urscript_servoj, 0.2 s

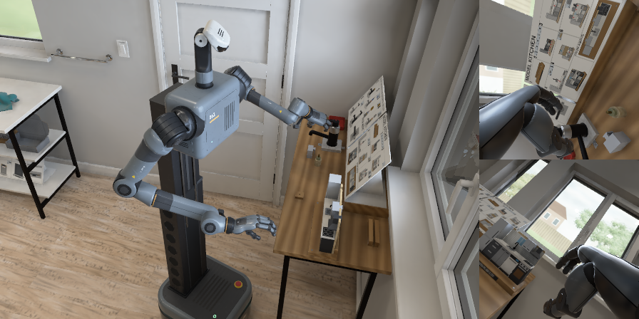R joints -35 26 -30 114 -12 12 16, 398 -109 1034, 61 37 -70, 61 36 71, 63, tips 17 7 124, 27 86 125, 6 86 125, -16 86 121. L joints -47 48 14 120 -3 -53 30, 300 617 1095, -17 57 -80, -95 -31 -2, 59, tips 16 -9 124, 27 -85 125, 6 -85 124, -13 -40 67. Torso joints 904. Base. Camera 885 -1121 2240, -41 68 -61, 85 53 2
servoj([-0.6066, 0.4495, -0.5231, 1.9827, -0.2044, 0.2045, 0.2825]) # right
rq_move(88) # right
set_thumb([0.017, 0.007, 0.124]) # right
set_index([0.027, 0.086, 0.125]) # right
set_middle([0.006, 0.086, 0.125]) # right
set_ring([-0.016, 0.086, 0.121]) # right
servoj([-0.8287, 0.8297, 0.2490, 2.0920, -0.0503, -0.9337, 0.5218]) # left
rq_move(98) # left
set_thumb([0.016, -0.009, 0.124]) # left
set_index([0.027, -0.085, 0.125]) # left
set_middle([0.006, -0.085, 0.124]) # left
set_ring([-0.013, -0.040, 0.067]) # left
set_torso([0.904])
set_base([0.000, 0.000, 0.0000])

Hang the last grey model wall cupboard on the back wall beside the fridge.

servoj([-0.6066, 0.4501, -0.5228, 1.9837, -0.2046, 0.2030, 0.2831]) # right
set_thumb([0.017, 0.006, 0.124]) # right
servoj([-0.8030, 0.7774, 0.2186, 1.9308, -0.1231, -0.7859, 0.5276]) # left
rq_move(99) # left
set_ring([-0.013, -0.040, 0.066]) # left
set_base([0.000, 0.000, 0.0002])
